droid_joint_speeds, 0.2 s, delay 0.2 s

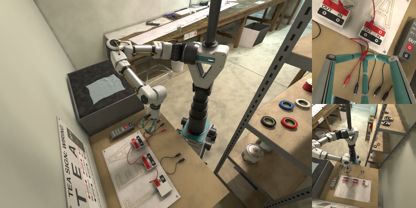R joints 117 44 -123 120 -104 72 19, 493 -185 62, 31 -16 -94, -52 -85 -3, 7, tips 0 -14 198, 5 6 196, -4 6 197. Torso joints 319. Base. Camera 860 178 835, -56 -42 -72, -50 86 -11

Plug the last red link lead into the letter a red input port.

[-0.32, -0.18, -0.11, 0.17, -1.07, 0.74, 0.52, 1.00, 0.000, 0.000, 0.000, 0.000, 0.000, 0.000, -0.004, -0.005, 0.000, -0.002, 0.000, 0.000, 0.00]
